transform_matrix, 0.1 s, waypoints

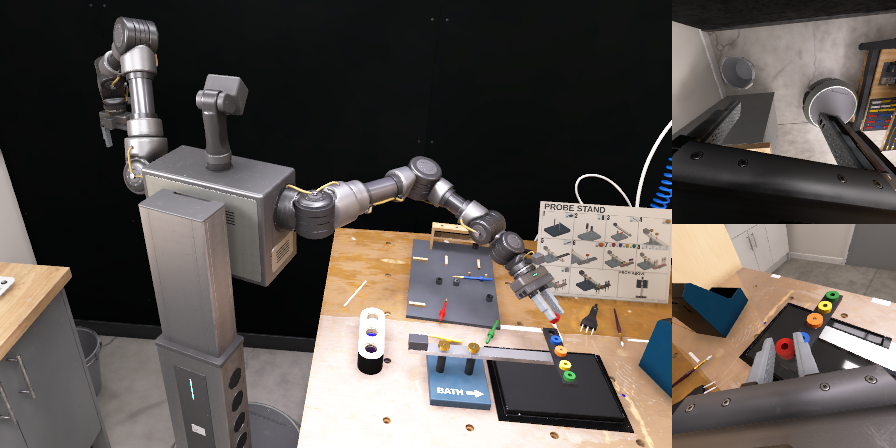R 235 -875 173, -45 -74 -49, -86 50 4, 25. L 308 575 344, 0 0 -100, 0 -100 0, 110. Base. Camera -1000 -755 1083, 79 32 -51, 39 -92 2
right matrix: -0.222 -0.864 -0.452 0.235 -0.442 0.502 -0.743 -0.875 0.869 0.035 -0.493 0.173; gripper: 0.025
left matrix: 1.000 -0.001 0.000 0.308 -0.001 -1.000 0.000 0.575 0.000 0.000 -1.000 0.344; gripper: 0.110
base: 0.000 0.000 0.000

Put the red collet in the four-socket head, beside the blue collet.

right matrix: -0.234 -0.847 -0.477 0.226 -0.387 0.531 -0.754 -0.885 0.892 0.009 -0.452 0.166; gripper: 0.022
left matrix: 1.000 -0.001 0.000 0.308 -0.001 -1.000 0.000 0.576 0.000 0.000 -1.000 0.344
